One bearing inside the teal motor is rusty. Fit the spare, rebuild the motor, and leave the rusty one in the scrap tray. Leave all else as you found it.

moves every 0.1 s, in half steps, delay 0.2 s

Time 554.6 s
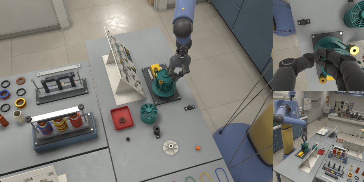C556 R558788475501600501401501489000t500491675i515505675m485505675e572669575

R502486495498418501500i500512503m500513503e502484504
R503482497500404500500i500507502m500505501e503482503
R504480498500402500500i500501500m500500501
R501478497500402500500i500498500m500498500
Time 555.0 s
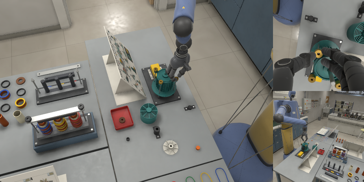C556 R558786475500600500419500442014t500482676i515519678m485519678e572666575

R503492497500400500500e499492498
R499492492500400500500
R497494486500402500500e493488492
R495496483500400500500
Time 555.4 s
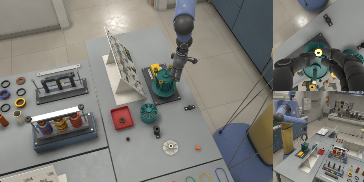C556 R557784474500600500477500403013t500482677i515517678m485517679e572663574

R492498480500400500500
R486496477500402500500
R484496476500402500500e485486480
R479498476500404500500e485486478
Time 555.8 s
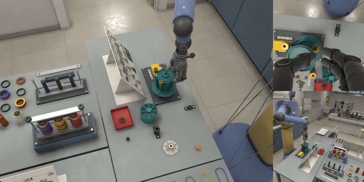C556 R555784471500600500547500412013t500482677i515517678m485517678e569662570

R474496478498404501500e488484481
R474498483500404500500
R469496487498406501500
R470500491500406500500
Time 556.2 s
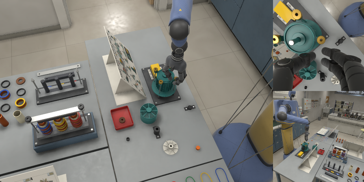C556 R549783466500600500593500463013t500482677i515517678m485517678e565658565

R469496498498406501500e498486494
R470496499499406503500e498482494
R471496503501408502500e498486494
R474494506500406500500e499484498
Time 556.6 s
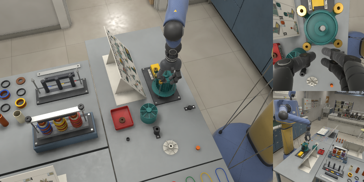C556 R542784466500600500596500529013t500482677i515517678m485517678e564656563

R480498508500406500500e502486504
R482496509498404501500e503488503
R489498509500406500500e502490499
R490498508500406500500e501490497
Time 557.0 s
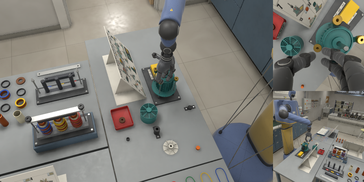C556 R537783467500600500555500583013t500482677i515517678m485517678e564652562

R493498503500404500500e498486496
R498502501498402501500e499488498
R500506500498402501500
R502508499500402500500
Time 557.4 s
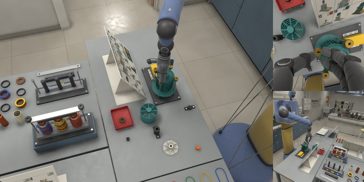C556 R535784469500600500489500599013t500482677i515517678m485517678e564649561

R504508498500400500500e495490489
R504508498500400500500e495486489
R504506498498412501500e498488494
R501500497498450501500
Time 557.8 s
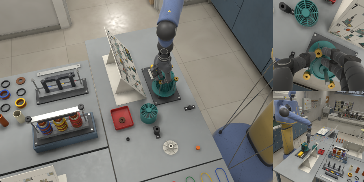C556 R535787469500600500426500567013t500482677i515517678m485517678e563646558

hold
R504498498500498500500
hold
Rt500505500i500494500m500494500
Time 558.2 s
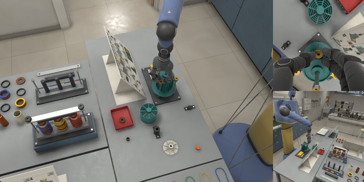C556 R535787469500600500413500549013t500482677i515517678m485517678e562645558

hold
Rt500505500i500494500m500494500
R502498499501504502500t500499500i500494500m500494500
R500498500501510502500t500502499i500498499m500498499
R502498499500522500500t500506498i500496498m500496498
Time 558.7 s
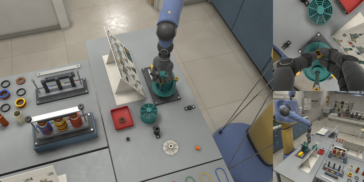C556 R535787469500600500413500549003t500486677i515511678m485512679e562645558

R502498499500542500500t500511496i500494497m500494497
R502498499500568500500t500511496i500492497m500493497
R504498498502590499500
R504498498502598499500e502520504
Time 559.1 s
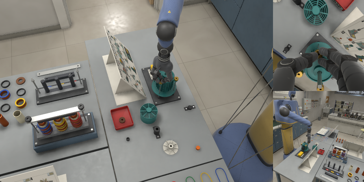C556 R535787469500600500426500568000t500489676i515509678m485509678e563647559

R504498498503600501500
R504498498501600502500
R502498499501600502500e503522507
R502498499500600500500
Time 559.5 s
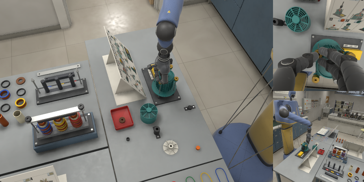C556 R535787469500600500487500599000t500489676i515509678m485509678e564652561

R502498499500600500500
R502498499502600499500e500520506
R502498499502598499500
R502500499503598501500
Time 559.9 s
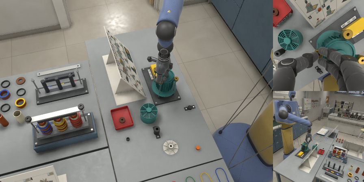C556 R535787469500600499556500583000t500489676i515509678m485509678e564656563

R502500499501598502500e505520507
R502500499501598502500
R502500499500602500500
R502500499502600499500
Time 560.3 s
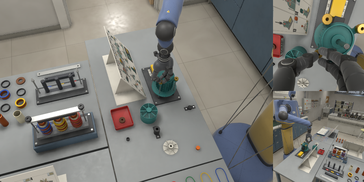C556 R535787469500600500597500526000t500489676i515509678m485509678e565659564

R502500499502598499500e501512502
R502500499501598502500
R503500501501600502500
R503500501500600500500e502518506
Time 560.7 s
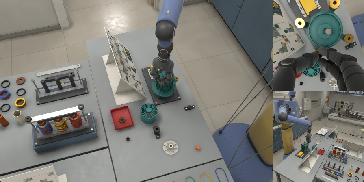C556 R535787469500600500590500456000t500489676i515509678m485510678e565662564

R503500501502600499500
R503500501502600499500
R503500501500598500500e505518507
R503500501501600502500
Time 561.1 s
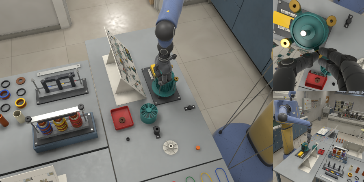C556 R535787469500600500538500407000t500489676i515509678m485510678e566665565

R503500501503598501500
R503500501502598499500e500512500
R503500501502600499500
R503500501502598499500
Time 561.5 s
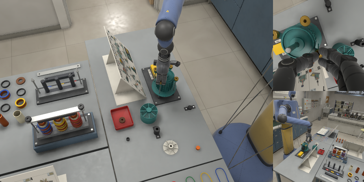C556 R535787469500600500467500405000t500490676i515509678m485510678e566668566

R503500501500598500500
R503500501501598502500e503512503
R503500501503600501500
R502500499502592499500
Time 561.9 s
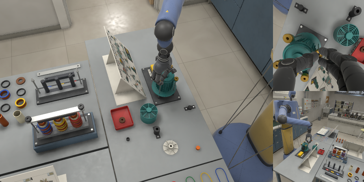C556 R535787469500600499413500451000t500489676i515509678m485510678e567671567

R503500501500560500500
R503500501500524500500
hold
hold
